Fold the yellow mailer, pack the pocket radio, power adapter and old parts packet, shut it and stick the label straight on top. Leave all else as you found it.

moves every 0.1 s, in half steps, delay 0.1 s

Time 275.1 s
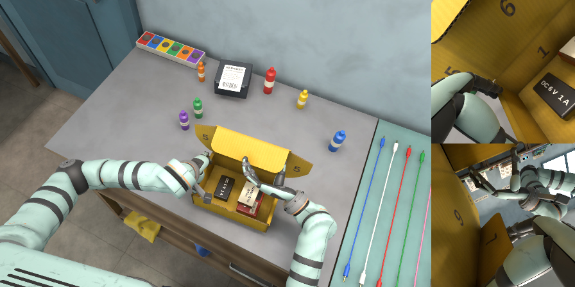C559 R528675343485459590401503485081t513490602i519589604m504589605e535710241 L487705345500600502462502408081t513511603i518411604m503409605e406681333

R500492500488502503500t495505500i501496501 Lt501494501
R499486496475502507500t497504500
R497480495466502511500t498504500 Lt500496500m500505501
R497474495456502515500i501500500 Lm500506501
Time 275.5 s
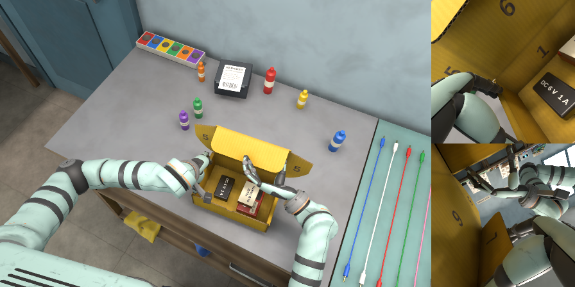C559 R528673343488474596401494486081t513492602i519584606m504589605e539709239 L487705345500600501462501408081t513509603i518411604m504409605e406681333

R497472497451500519500t498502500i500503499
R497472497448500522500t496502500i500504498
R497474497448502524500i500505498 Lm501507502
R497474497453502527500i500505498
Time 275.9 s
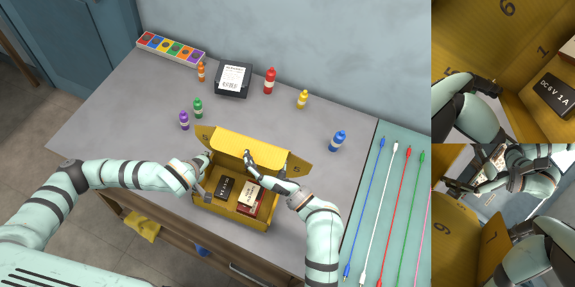C559 R527669342490511599404474494081t514493602i518585606m504589605e553701237 L487705345500600501462501408081t513509602i518411604m503409605e406681333

R501476498459502527500i500506498 L496504499498504501500
R523480492464504530500t500501501i500506498 L485466498498518501500
R542482487469506531500t497501500i500506498 L473426499498534501500m501507501
R536484487474502519500t499500500i500502499 L466408505501546502500t500502501m500499500
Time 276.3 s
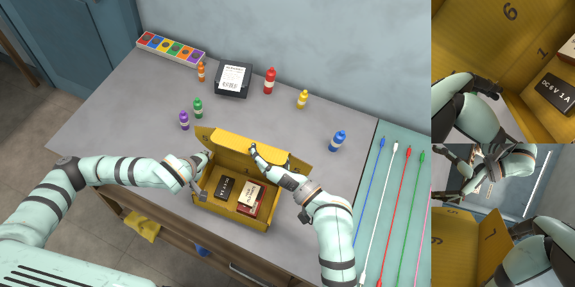C559 R532666341488536593412452507081t512494603i518590604m504589605e562693236 L484698345500600501450501413081t513506603i518411604m504415607e402677336

R519484493478498504500t500497500i500499500 L461412510505554505500t499504500m499496499
R508486500480496495500t503495501 L456420515510560508500m499495499
R505490503480494493500 L457426519512564507500e453474504
R507490502480494495500t500498500 L468434519512566505500t500501500e467486498
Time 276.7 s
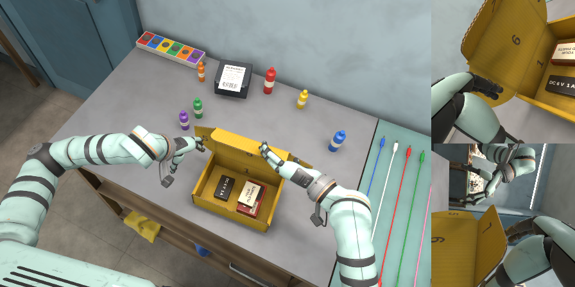C559 R536664340486550585412454512081t514490603i518589604m504589605e569684237 L476680349497600508418502443081t513510603i518411604m503411606e391668338

R506492500480492495500 L480440518513566503500e479490499
R508492498478492493500t499500500 L496440516515564496500e496496501
R510496499478490493500 L510442516516564490500e515506500
R512496499478488495500 L522446521517564485500e531514500
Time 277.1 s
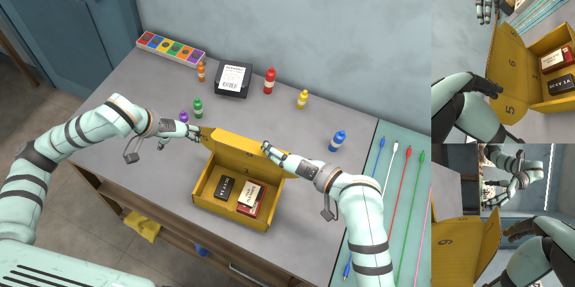C559 R538664340483564575409460513081t513489603i518589604m504589605e573675241 L475667353507598518401509490081t513511603i518411604m503411605e389667338

R512494499478488495500 L529452525520564480500e544518501
R514496498480486495500 L534462526521562478500e549520500
R515498500482486494500 L538476525521556478500e555520498
R516500504482484494500 L541500522519552477500
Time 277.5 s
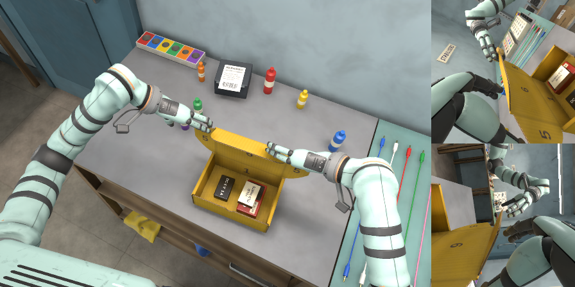C559 R541664340479575563407466509081t513489603i518589604m504589605e575666246 L483659360531592523410522537081t513511603i518411604m503411605e399671338

R518502506483482496500 L544520518516550475500
R516502506486484495500 L540530512513542478500
R512502507491488496500 L531528507508530483500
R507500502495494497500 L516516500504516491500
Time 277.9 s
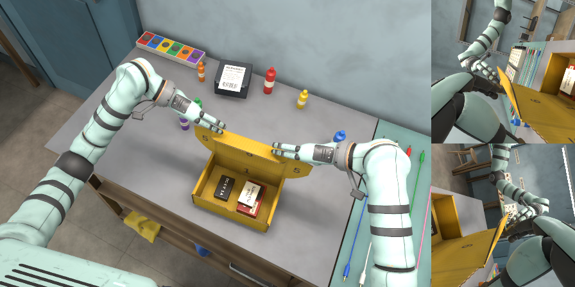C559 R544665342474582551405469502081t513489603i518589604m504589605e573660253 L492665363552583517430530565081t513511603i518411604m503411605e409677336

R499498498498498499500 L503502497503506495500
R497496497
hold
L498498501
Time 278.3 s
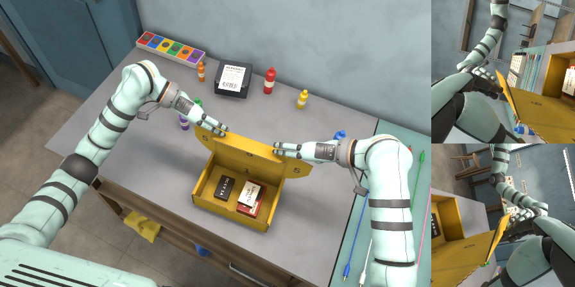C559 R545665342474583550405469501081t513489603i518589604m504589605e573659254 L493665362555582517433531567081t513511603i518411604m503411605e410677335

R499498498
R497502497501488496500 L499502496503512505500
R494508493502466485500 L499508490511534510500
R492518492503452481500 L499518488515546511500
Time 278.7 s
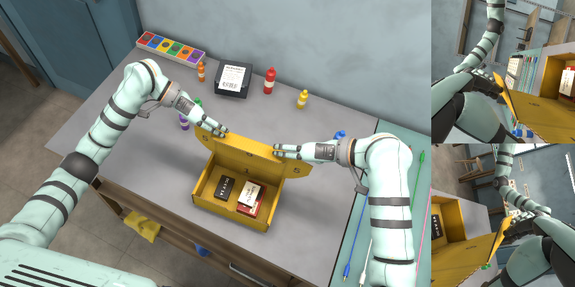C559 R544667341472583548404474489081t513489603i518589604m504589605e571658257 L493667362553583513440526576081t513511603i518410604m503411605e411674337

R490530492502454485500 L499530490513546509500
R493540496499470498500 L500542494501530504500
R498552499491492515500i500499501 L499552498484506496500i501502501
R498548492485510520500e484542502 L494548493476490496500i501503501
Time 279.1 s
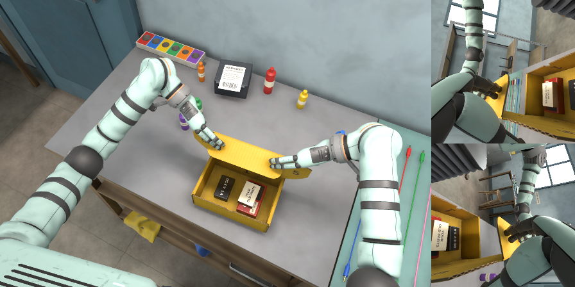C559 R543676340463584539409474469081t513489603i518591603m504589605e567658263 L494676360554584502457526587081t513511603i517409603m503410605e414674336

R493528481483520513500e501542481 L490528484478482504500e489540480
R489512474483528506500i500498501m500499501 L490512476483474506500e480540480
R487506472483534506500i500499500 L491506471485464506500
R482506478487536514500 L497508472482462501500i500499500m501502501
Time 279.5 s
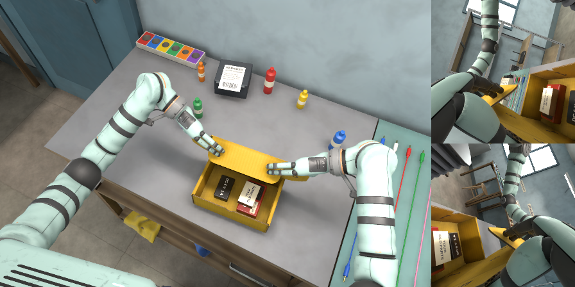C559 R541680335462585536407464490081t512490603i518588604m504592604e570667255 L491680356552585499442536573081t512511603i518412604m504409605e409683332

R475510484490536523500i500501500m499497502 L505510472475464490500m500503501
R469512492492526531500 L514512474471474483500t502500500
R467514498493510537500m498496501 L523514476470490479500
R471502508498514540500t502502501 L524512481477504481500t503498501m498503501
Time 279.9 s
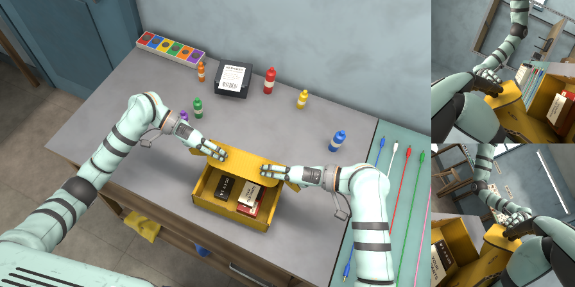C559 R535682333451579537417445508081t511486602i518589604m504591606e569676248 L494682350561579492436555553081t511514602i518411604m505410605e408693324

R479476514500536541500t503504502 L523508484487514489500
R487466514503552534500t504505502 L517502487497514495500t504494502
R492474510503558520500t503507503 L510498491499510498500t503493503m499503500
R496482507502554508500t503509503m501501500 L507498494t502493503
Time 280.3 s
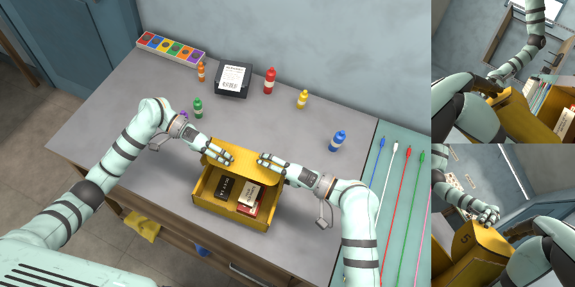C559 R533678337450567555438428532081t512485601i518589604m503588606e567686238 L498683348564575482444561556081t513514602i518411604m503410605e411693324

R498486507500544500500t503509503 L503498495500502500500t502493502m500503500
R496494507495530495500t502510503 L501500496500504500500t501492503
R494506508490516492500t502509503m500501499 L500502494500506502500
R492514502490502494500 L499504490503506503500t501492503m501503501
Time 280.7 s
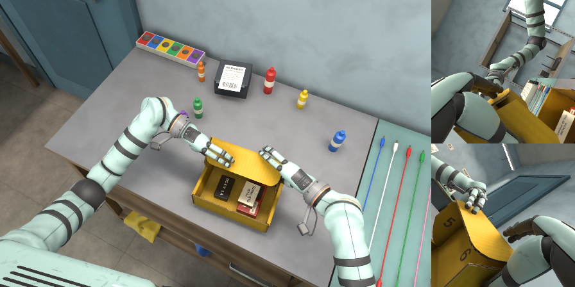C559 R533678339466571561445432548081t514489603i518589604m504589606e570685234 L498684347563575480446561558081t513511603i518411604m502410605e412692325

R492518494497492497500t501507502 L498508484508508506500
R490518486503486497500 L496510478515508511500
R489516480507480496500t500504501i501497501 L498510476520508513500
R488520478509476494500t500503501 L497512474523508517500m500504502
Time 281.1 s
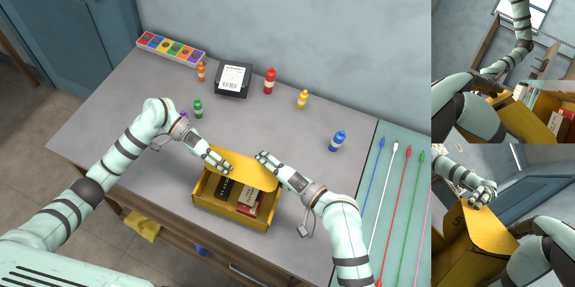C559 R531682336462572558438433542081t515493604i517592603m503589605e569687233 L497686343557581484446551567081t515510604i518411604m504410605e411691326

R489524480506474492500t499502501i501495502 L495516472526508520500t499495501
R490522484504474491500t499501500 L495516474524506521500
R493518487502476491500i501494502 L499514480521504517500t497497501
R494512491500484494500t498502501i501495502 L501508487515502511500e506498500
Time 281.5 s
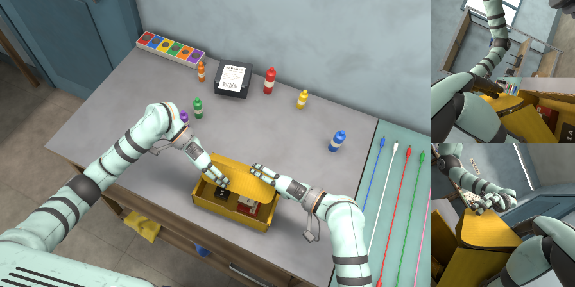C559 R529687332456573553428436528081t515491604i517589604m503589605e567688235 L495690339545589497445531577081t516508604i518411604m504411606e410690327

R497504495501492498500t499502500 L500500494t496498500m499502500
R498498499 Lm498501500
Rt498502500 L499496498501498502500t495497501
Ri502497501 Lt496497501
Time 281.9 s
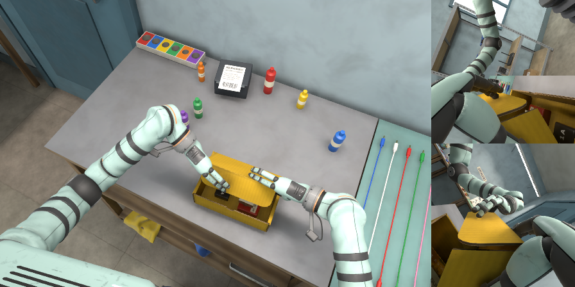C559 R529688332455573551427437525081t515490603i517588605m503589605e567688235 L495691338543590499444528578081t514510603i518411604m504411606e410690327

Rt497503501 Lt496497501m498501500
Ri502498501
Rt497503500 Lm499500500
R498504492499508498500i502499500 L494506493501496496500
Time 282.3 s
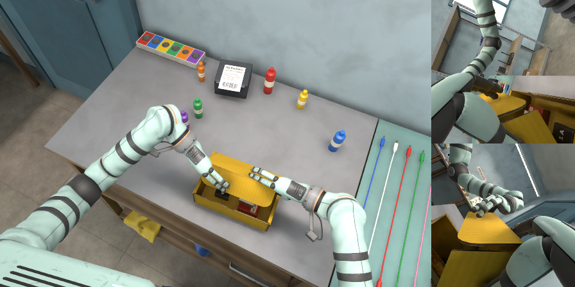C559 R529688332455573551427437525081t513489603i517588605m503589605e567688235 L495691338543590499444527578081t513510603i518411604m503411605e410690327

R501518481499528498500 L483526482499492490500
R505526478502532499500t498504501 L478540473499488488500t498497501m499501500
R502524485503512503500t501505501i501502499 L484540471500482492500
R500524494503496503500t502502501 L493534479499480498500t501498501m499503500
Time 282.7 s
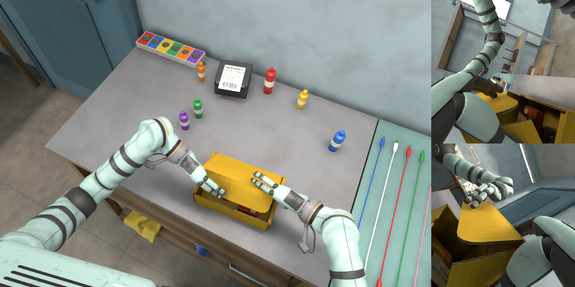C559 R530693328463573558432436536081t511493603i519584606m503589605e566692226 L492698333549587503440532573081t510509603i518411604m503409605e404700318

R499522498502492501500t502498500i500505498 L502526491503482503500
R498516499499490498500i499505498 L506518498508484508500t502499501m500503501
R495512497496486493500t502497499 L508514498512486513500t503499500m500503501e509504494
R493512496495484487500t501498500i499505498 L506512498515490517500t503500500e511498501
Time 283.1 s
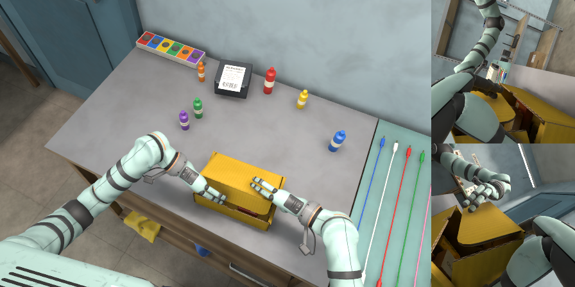C559 R530697328460573555428437531081t512491603i517586605m503589605e565693228 L493703332543589513430524567081t509509603i518411604m504410605e404703314

R489514499491484480500i500505498 L504510499515496517500t505500501
R488514501489484472500t503497499i501506498 L501508498512504513500
R488516501490484470500t504495498i502505498 L499506498509508512500t506500501
R489514499491488473500 L498504499506508509500t507500500
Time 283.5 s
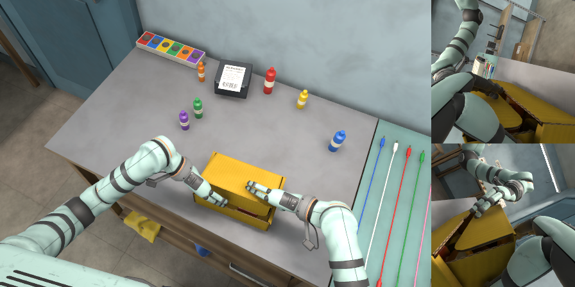C559 R528699327469583546415454525081t511492604i515591603m503589605e569686233 L493705332534592522429509570081t509510603i518411604m504411605e405700317

Rt504495498 L498502501503504503500t508500500m498501500
Rt504496499i504500500
Rt502499500 Lt508500501m498501500
Rt501501501i505499501
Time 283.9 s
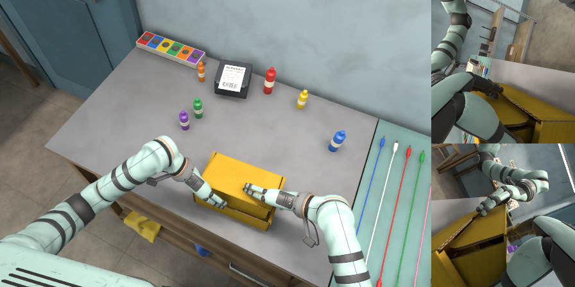C559 R528700327472586543412459524081t515488602i515591603m503589605e570685234 L493705332533592523431507572081t510510603i518411604m504411605e405700318

Rt499502501i505499501 Lm498501500
Rt499503501i505498501 Lt509500500
Rt499504501i506497501 Lm497500500
Rt499504501 Lt509500500
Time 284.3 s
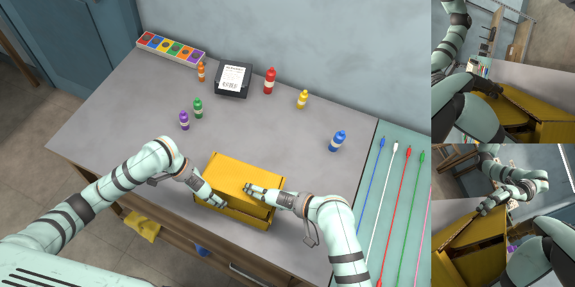C559 R528700327472586543412459525081t514490603i515592603m503589605e570685234 L493705332533592523431506572081t511511603i518411604m504411605e405700318

Rt499504501i506496502 Lt509500500
Rt499504501i507495502
hold
R494504500t499504500i507494502 Lt510500500
hold
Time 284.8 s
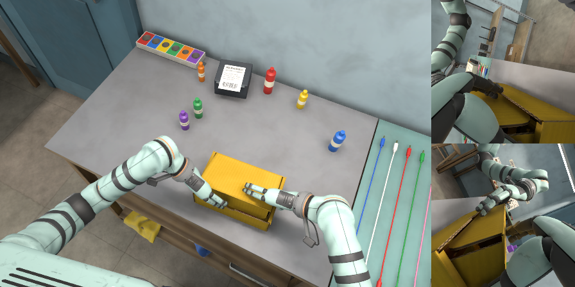C559 R528700327472586543412459525081t513491603i517591603m503589605e570685234 L493705332533592523431506572081t512511603i518411604m504410605e405700318

Ri506494502
Rt499504501
Ri505493503 Lt511499500
Rt499504501
Ri505492503
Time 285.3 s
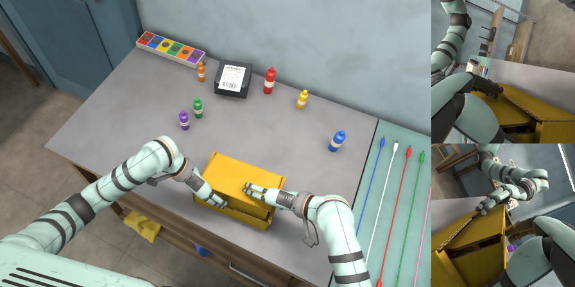C559 R528700327472586543412459525081t513491603i518591604m503589605e570685234 L493705332533591524431506572081t512511603i518411604m504410605e405700318

hold
hold
Lt505496501
Lt501494502m497503501
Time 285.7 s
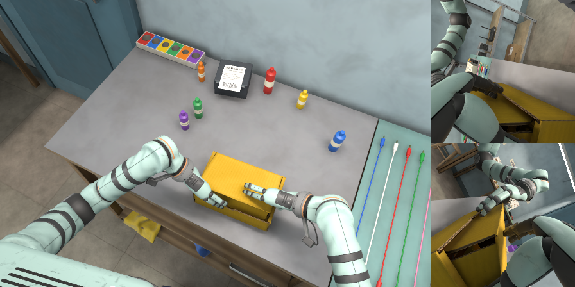C559 R528700327472586543412459525081t513491603i520588605m503589605e570685234 L492705332532592523431506572081t521514602i518411604m503409605e405700318

Lt498493502
Ri502496501 Lt497493502
Lt497492502
Ri502497501 Lm498504500
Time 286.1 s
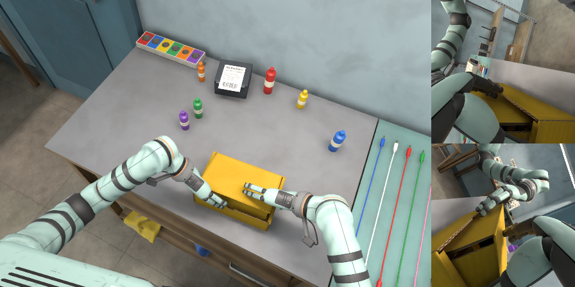C559 R527700327473586543412460525081t513490603i520586605m503589605e570684234 L492705332532592523431507572081t520513602i518411604m503409605e405700318

Rt500504501i501498501 Lt498491502
Lt498491502
Ri501499500 Lt498491502
Ri501499500 Lm498505501
Ri501499500 Lt497491502m498506501
Ri501500500 Lt496491502
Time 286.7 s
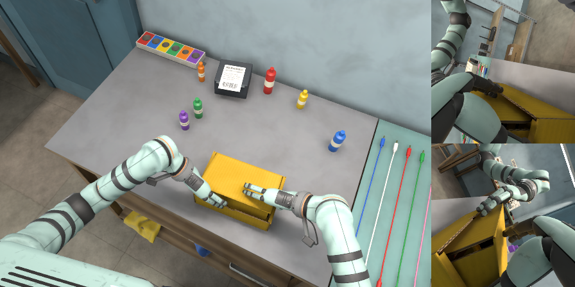C559 R528700327473586543412460525081t512490603i519588605m503589605e570684234 L492705332532592523430507572081t520510603i518411604m503409605e405700318

Rt501504500i501500500 Lt495491502
Rt502504500i501500500 Lt494491501m498507501
Rt502504501i500499500 Lt493492501
Ri500499500 Lt493493500
Ri500500499 Lt492495500
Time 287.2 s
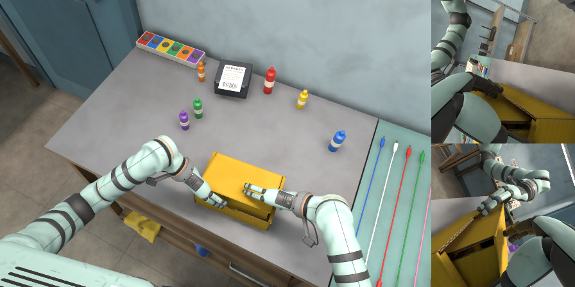C559 R528700327473586543412460525081t511489602i518588604m503589605e570684235 L492705332532592523430507571081t519509603i518411604m503409605e405700318

Lt492496500m499507501
Rt503506501i500499500 Lt492496500
Rt504506501i500496502 Lt492495500
Ri500493502
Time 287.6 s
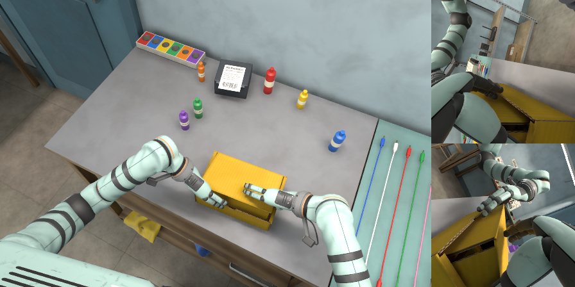C559 R528700327473586543411460525081t511489602i518588604m503589605e570684235 L492705332533592522430507571081t516511602i518411604m503411605e405700317

Ri500492502 Lt492495500
Rt505505502i501493502
Ri501493502 L501494498t492494500
Rt505506502i501493502
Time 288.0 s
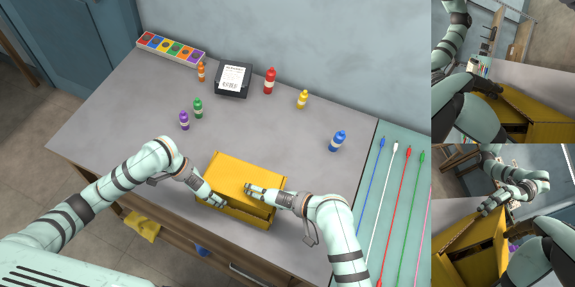C559 R528700327473586543412460524081t511488602i517585605m503589605e570684235 L492705332533592522430507571081t514511602i518411604m503412605e405700317

Ri501492502 Lm500504501
hold
Rt505506501 Lt495494501m499503501
Lm499503500
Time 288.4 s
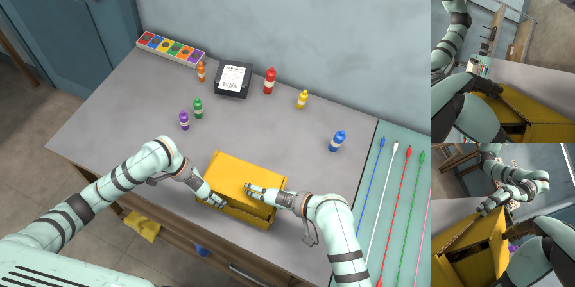C559 R528700327473586543412460524081t512488602i518582606m503589605e570684235 L492705332532592522430507571081t512510602i518411604m504412606e405700317

Rt506506501 Lm498502500
Lt496493501
hold
Lm498501500
hold
Ri501495501
Lm497501500
hold
Rt506505501 Lt497494501m497500500
hold
Ri501496500
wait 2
Rt507505501i500494502
Ri500493502
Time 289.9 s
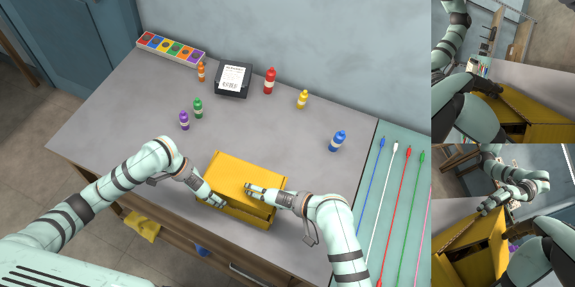C559 R528700327473586543411461524081t512488602i518582605m503589605e570684235 L492705332532592523430507571081t512510602i518411604m504411605e405700317

hold
Ri500495501 Lt497494501
Lt498494501m497500499
Ri501496500
Ri501497500 Lt498495500
Lm497500500
Ri501496501
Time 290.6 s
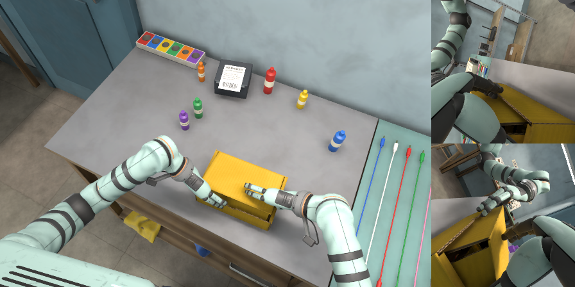C559 R528700327473586543411461524081t513488602i517582606m503589605e570684235 L492705332532592522430507571081t513510602i518411604m503410605e405700317

Ri501497501
Ri501496501 Lt497495501
Lm498500501
hold
hold
Lt497494501m498501500
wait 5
Ri500496501
hold
Lt497495500
hold
hold
Lm498502500
R499502496497502497500i501497500 L499488496t498490504i500504501m500506500
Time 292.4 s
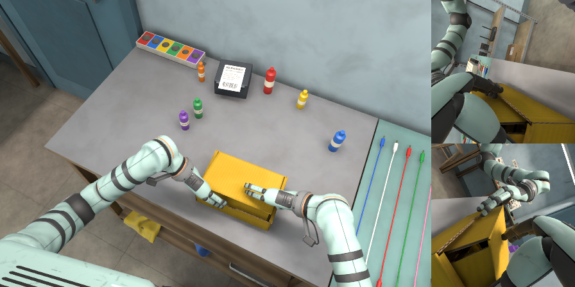C559 R528700327473586543411461524081t513488602i517581606m503589605e570684235 L492705332533592522430507571081t513510602i518411604m503410605e405700317

R504502493491508488500 L492472492t499491503i500510501m500511500
R510504489484512479500i501497500 L481458489499496498500t501493502i500512500m500513500
R507504486479512476500i501496501 L468450490497488497500t501499500i500512500m500512500
R502506483476512477500t497499501i500495502 L459444492496476493500t501499500i499500500m500501500e468496502
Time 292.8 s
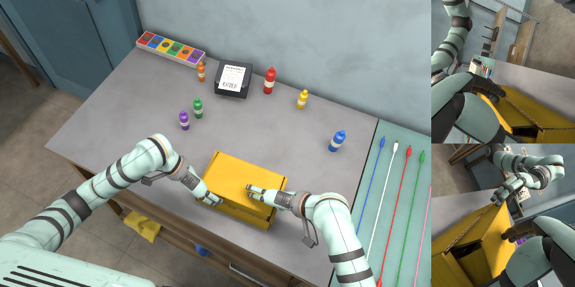C559 R530702325488593535409476533080t519493603i518582606m503589605e573678235 L488698330533592523428509568067t512502604i518424605m503423605e401698320

R497506482474510480500t495497500i500494501 L453442496493462487500t500492500i500502500m500501500e461506492
R497510480475510484500t495497500i500496500 L454444497492452486500t500496500i500505500m500504500e459510486
R499516482479512489500t497498500i501498500 L461456500492446486500t500496500i500504500m500505500e466514480
R500516484484510494500t498499500 L470468506490446484500t500496500i500504500m500505500e479518474
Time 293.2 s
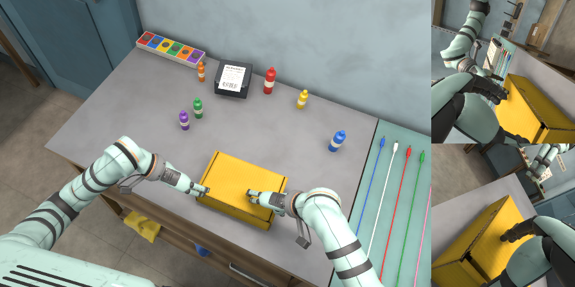C559 R530705321502598518411493544081t514489603i517580606m503589605e576672237 L479687330533590530410520539058t513498605i518428605m503426605e392700317

Ri501498501 L484480517492448484500m500503500e495524472
R501496496498502499500i501498500 L496488534492448486500t500496500e513524472
R499484498499504498500i501498500 L510490553492444484500t500499500i500501500e533522475
R502470499500506500500i501499500 L517490572492440484500t500495500i500505500m500502500e550520477
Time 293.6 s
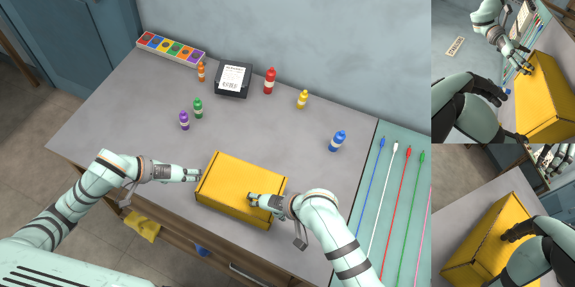C559 R530705320503599514412496548081t513489603i518579606m503589605e577671237 L478684338530588536406533499052t513494605i518429605m503429605e394705311

R501456498499508504500i500507499 L525492589491438482500t500501500i500501500m500500501e564516483
R505444495499512504500i500509498 L532492601491436482500t500496500i500503500m500502500e574506491
R512438491497516503500i500508498 L537492610491436482500t500500499i500498500m500499500
R519436487497516503500i500505499 L540492614492438484500t500499500e573478518
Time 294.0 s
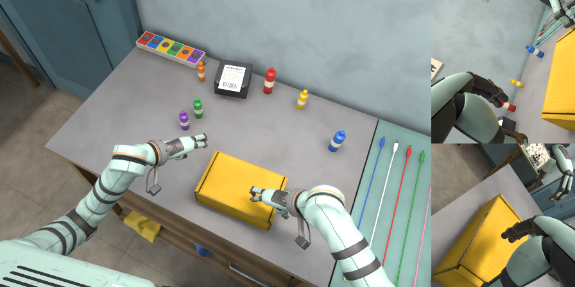C559 R532694319502599512417495556081t513489603i518586605m503589605e579664236 L484682360524588542422543454048t513491605i518432605m503430605e410706310

R519444485497514503500 L542494615492438484500t500501500m500499500e561462536
R513458486497510503500 L542494613494442485500e550448551
R506478492498506501500 L540494607494448485500e552444549
L536494598495454487500e549438545
